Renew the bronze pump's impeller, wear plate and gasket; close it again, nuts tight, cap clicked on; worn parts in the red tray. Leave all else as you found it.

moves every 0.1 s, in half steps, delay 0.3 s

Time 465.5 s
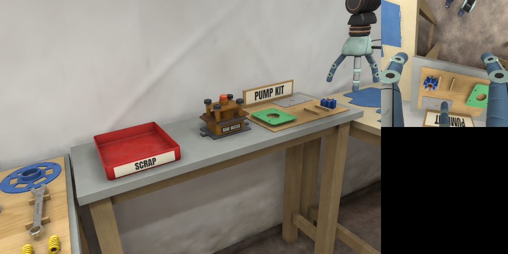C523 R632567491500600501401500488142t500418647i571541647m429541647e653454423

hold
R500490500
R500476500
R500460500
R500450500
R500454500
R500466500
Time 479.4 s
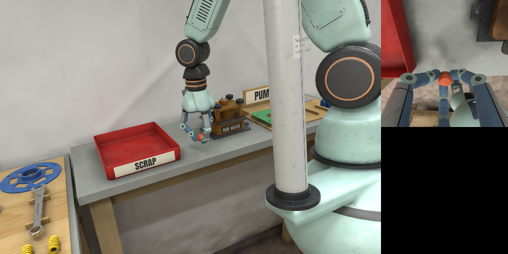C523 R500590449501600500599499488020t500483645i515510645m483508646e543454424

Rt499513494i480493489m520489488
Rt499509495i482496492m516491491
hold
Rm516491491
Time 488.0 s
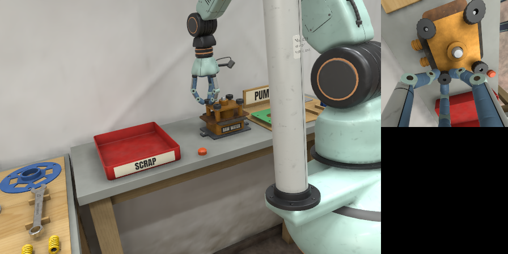C523 R509573494500600499472499404019t500483646i515509646m485509646e549458438

R500498500500472500500
hold
hold
hold
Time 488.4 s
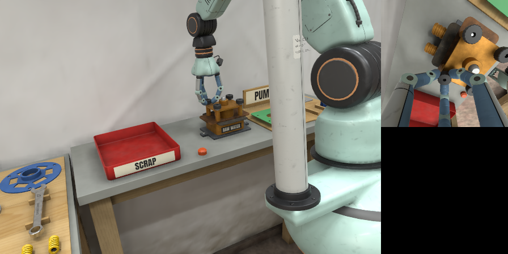C523 R509573494501600500541499409019t500483646i515509646m484509646e549458438

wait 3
R500496500500502500500t500513494i483490490m517490491
R500496500500510500500t500504499i495497498m505497498
R500498500500532500500t500499500i501501500m499501500
R500498500500558500500t500497500i502502500m497501500
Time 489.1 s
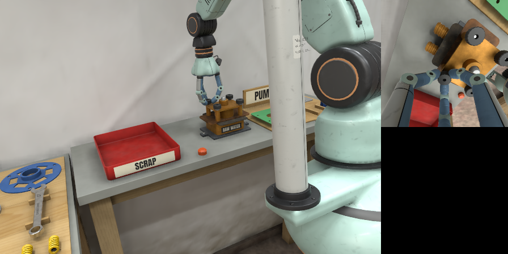C523 R509573494501600500543499410019t500483646i515509646m484509646e549458438

R500498500500584500500t500495499i503503499m496501499
R500500500500604498500
R500500500500616498500t500498500
R500500500500618498500t500499500i502501500m498501500
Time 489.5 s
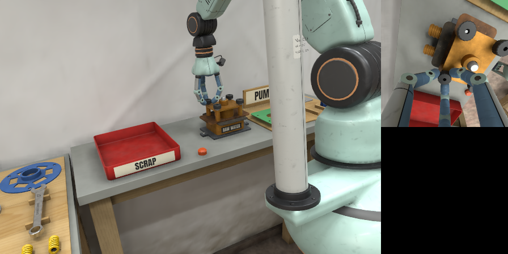C523 R509573494500600499520499402024t500481646i517510647m483511647e549458438

R500500500500616498500t500499501
R500502500500616498500
R500500500500618500500i501500501
R500500500500618500500
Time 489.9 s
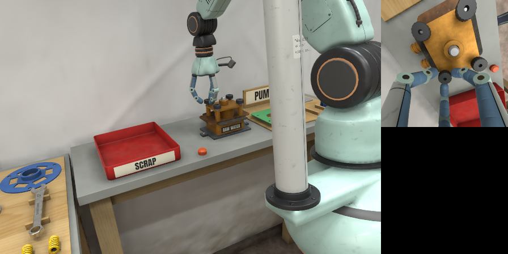C523 R509572494500600499442500419030t500477646i519512646m480511646e549458438

R500500500500618498500
R500500500500616498500
R500500500500616498500
R500500500500616498500
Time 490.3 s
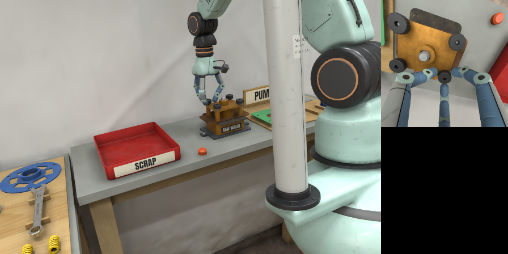C523 R509573494499600500400499493032t500476647i521512647m479512646e549458438

R500500500500618500500
R500500500502618500500
R500500500500618498500
R500500500500616498500
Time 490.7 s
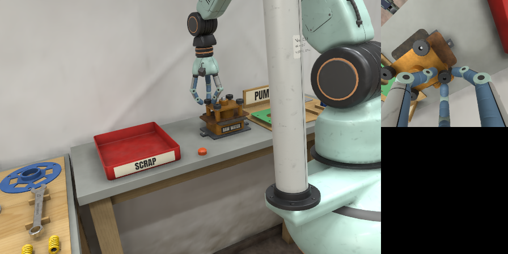C523 R509573494500600500430500572032t500476647i521512647m479512646e549458438

R500500500500616500500
R500500500500616500500
R500500500500616498500
R500500500500618498500
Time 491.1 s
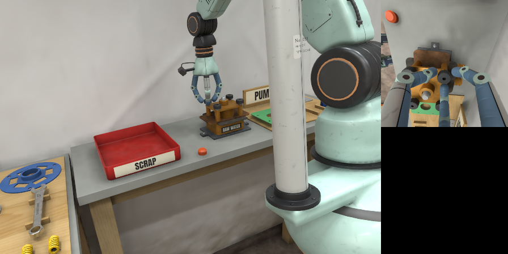C523 R509573494500600500512500599032t500476647i521512647m479512646e549458438

R500500500502616498500
R500500500502618498500
R500500500500616500500
R500500500500610500500
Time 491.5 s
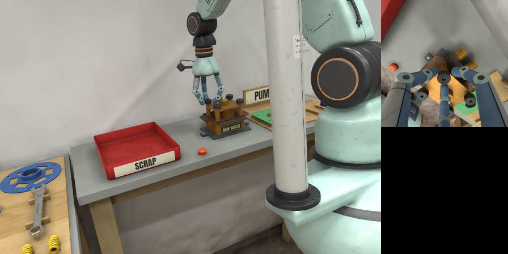C523 R509573494500600500584500555032t500476647i521512647m479512646e549458438

R500500500500586500500
R500500500500558500500
R500500500500530498500
hold
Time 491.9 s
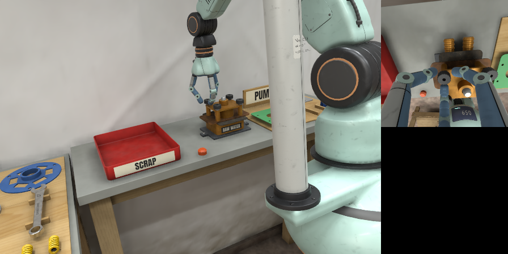C523 R509573494500600500596500472032t500476647i521512647m479512646e549458438

R498500500500500500500
hold
Rt500505500i495497500m503498501
R500500500500498500500
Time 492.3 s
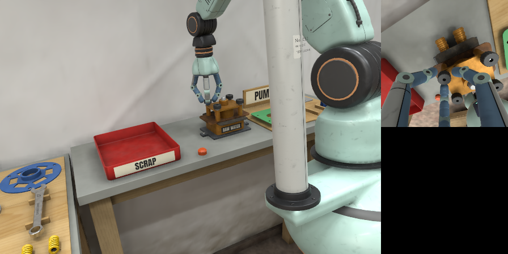C523 R509573494501600500585499447032t500476647i521512647m479512646e549458438

R500500500500494500500t500505500i495497499m504498500
R500500500500478500500t500505500i494497500m505497500
R500500498500456502500t500505500i499499500m505497500
R500500498500424502500t500507497i491494496m509495496
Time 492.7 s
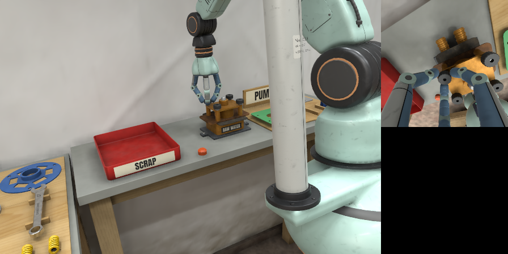C523 R509573494501600500585499448025t500480647i517510647m481511647e549458438

R502500500500396500500t500513492i482488488m518491489
R502500500500384500500t500519488i475484482m525488483
R500500500500382502500t500519489i477485484m524489485
R500498500500380502500i478486485
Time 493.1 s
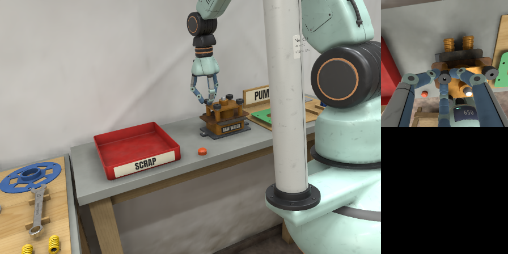C523 R509573494500600500599500489021t500482647i516510647m483509647e549458438

R500498500500380502500
R500498500500380500500m523490486
R502498500500382500500
R502498500498382502500
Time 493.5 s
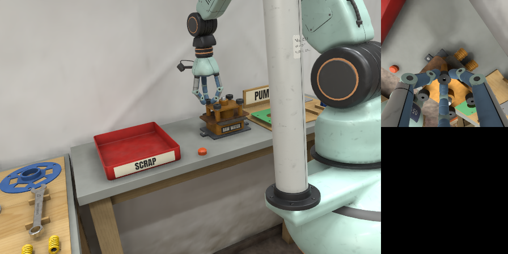C523 R509573494500600500571500570019t500483646i514509646m483508646e549458438

R502498502498380502500
R502498502500380500500
R500498502500382500500
R500498502500380502500
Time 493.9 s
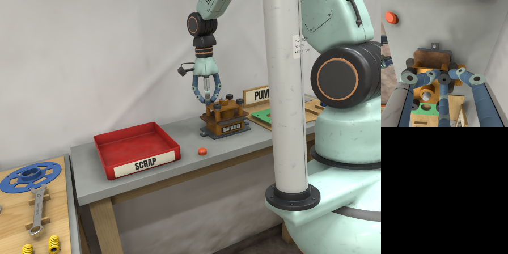C523 R509573494500600500490500599019t500483646i515509646m484508646e549458438

R500498502500382502500i478485485
R500498502500382500500
R500498502500380500500
R500498502500380502500
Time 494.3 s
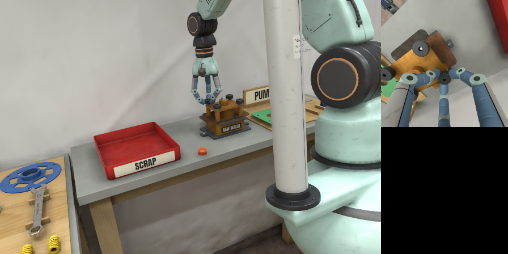C523 R509573494500600500416500555019t500483646i515509646m484508646e549458438

R500498502500380502500
R500498502500382500500
R500498502500380500500
R500498502500382502500
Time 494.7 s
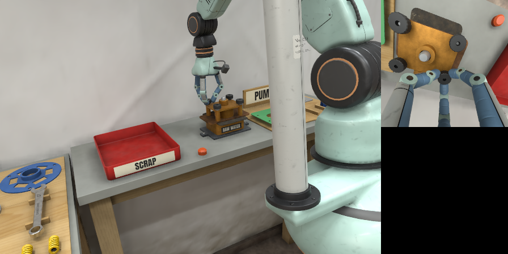C523 R509573494500600500405500469019t500483646i515508646m484508646e549458438

R500498502500382502500
R500498500500382502500
R500498500500386500500
R500498500500412500500
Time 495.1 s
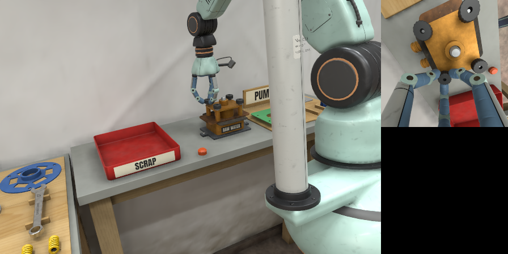C523 R509573494500600500464500407019t500483646i515509646m484509646e549458438

R500498500500440502500
R500498500500472502500
R500498500500490500500
hold
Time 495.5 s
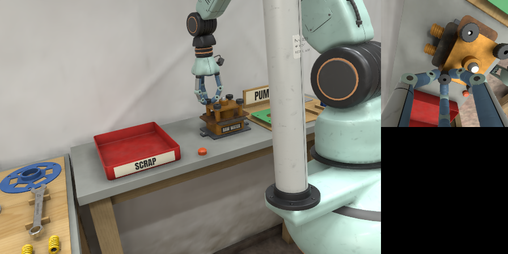C523 R509573494501600500537500407019t500483646i515509646m484509646e549458438

hold
R500498500500504500500t500509496i488491493m512495494
R500498500500512500500t500501500i499500500m501500500
R500498500500534500500t500498500i502501500m498501500
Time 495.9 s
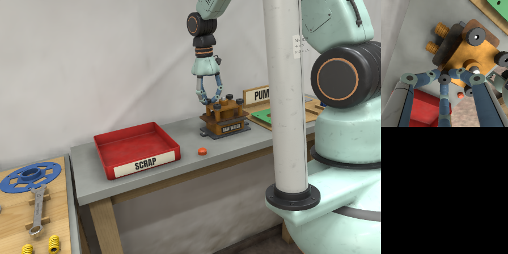C523 R509573494500600500544500410019t500483646i515509646m484509646e549458438

R500500500500558500500t500496500i503502500m497502500
R500500500500584500500t500496499i503502499m497501499
R500500500500604498500
R500500500500612498500i502502500
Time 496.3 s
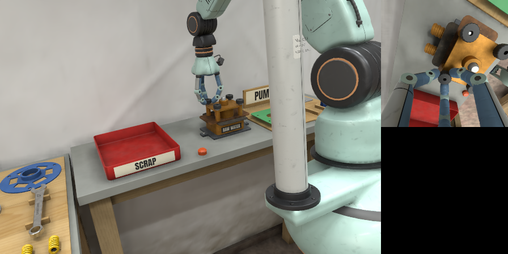C523 R509572494500600500527500404024t500481646i517510647m482510647e549458438

R500500500500614498500t500499500m499501500
R500500500500614498500t500499501m499501501
R500500500500616498500t500498501
R500500500500616500500i501500500
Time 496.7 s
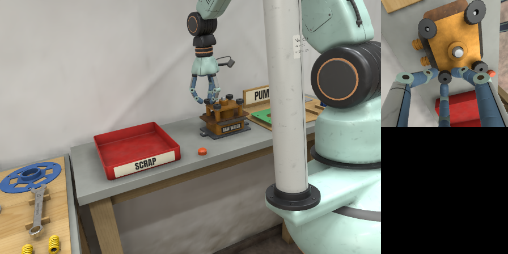C523 R509572494500600500452500412030t500477645i520511646m480511646e549458438

R500500500500614500500
R500500500500616498500
R500500500500618498500
R500500500500614498500
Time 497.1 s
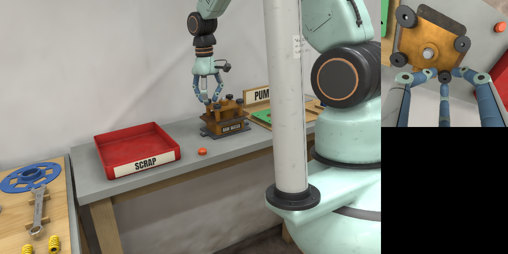C523 R509572494500600500402499479032t500476646i521512646m479512647e549458438

R500500500500614498500
R500500500500616500500
R500500500502614500500
R500500500500616498500
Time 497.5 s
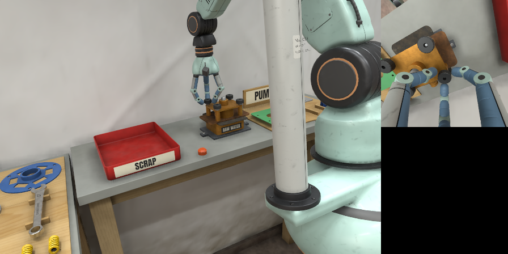C523 R509572494500600500421500562033t500476646i521512646m479512647e549458438

R500500500500616498500
R500500500500616500500
R500500500500616500500
R500500500500616498500
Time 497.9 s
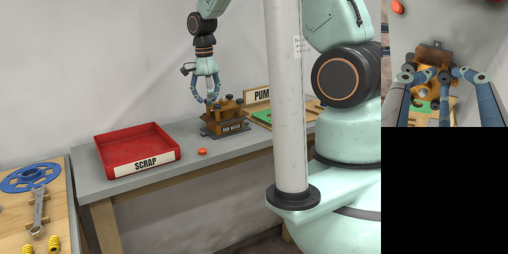C523 R509572494500600500496500600033t500476646i521512646m479512647e549458438

R500500500500614498500
R500500500502616498500
R500500500502616498500
R500500500500616500500
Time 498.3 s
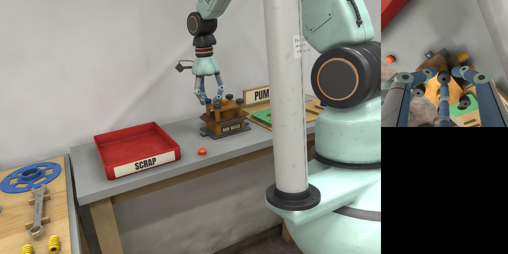C523 R509572494500600500573500568033t500476646i521512646m479512647e549458438

R500500500500610500500
R500500500500588498500
R500500498500558498500
R500500500500528500500
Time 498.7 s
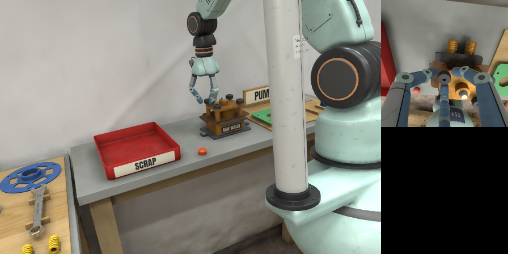C523 R509572494500600500599500488033t500476646i521512646m479512647e549458438

R500500500
R500500500500502500500
hold
hold
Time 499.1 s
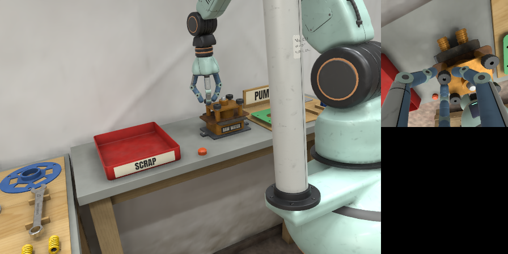C523 R509572494500600500588500453033t500476646i521512646m479512647e549458438

hold
hold
R500502500
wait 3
R500500500500498500500t500505500i496498500m504498500
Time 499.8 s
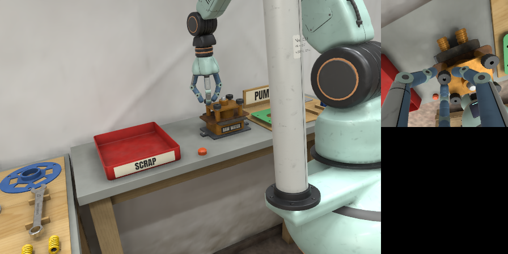C523 R509573494500600500588500452033t500476646i521512646m479512647e549458438

R500500500500494500500
R500500500500478500500i496498500m505498500
R500500500500456500500t500505500i496498500m505497500
R500500500500424502500t500500501i496498500m501500500
R500500500500398502500i498499500
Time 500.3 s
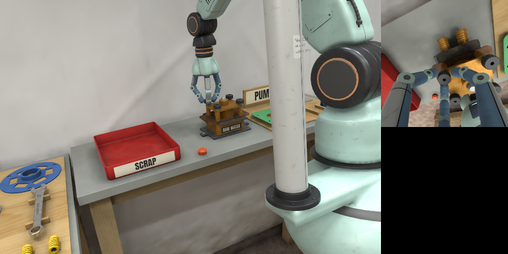C523 R509573494500600500589500454027t500479646i519511647m481511647e549458438

R500500500500388502500t500507497i491494496m511495495
R500500500500384502500t500515492i484489490m519489489
R500500500500382502500t500521489i478485484m525486484
R500500500500382500500
